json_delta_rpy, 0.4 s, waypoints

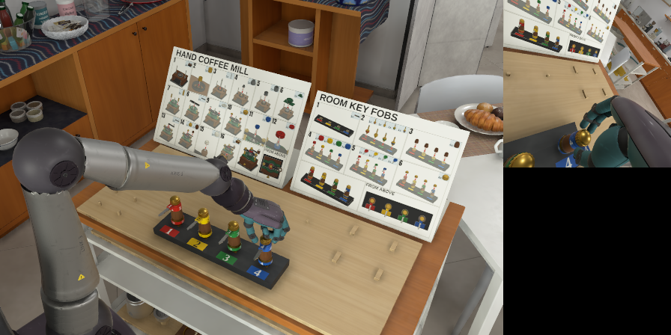R 496 -59 946, -2 0 -100, 82 -57 -2, 29, tips 15 25 124, 24 69 126, 6 69 126, -9 40 64, -22 40 59. Base. Camera -104 -610 1783, 56 55 -61, 69 -72 -1

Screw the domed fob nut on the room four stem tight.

{"arm": {"position": {"x": -0.3, "y": 0.1, "z": 0.1}, "rotation": {"roll": 0.2, "pitch": -0.4, "yaw": 27.8}, "grip": 0.29, "thumb": {"thumb_x": -0.3, "thumb_y": 0.7, "thumb_z": -0.2}, "index": {"index_x": 0.0, "index_y": -0.1, "index_z": 0.0}, "middle": {"middle_x": 0.0, "middle_y": -0.1, "middle_z": 0.0}, "ring": {"ring_x": -0.1, "ring_y": 0.6, "ring_z": 1.6}, "little": {"little_x": 1.0, "little_y": -1.0, "little_z": 1.0}}, "base": {"forward": 0.1, "left": 0.5, "turn_left": 0.0}}
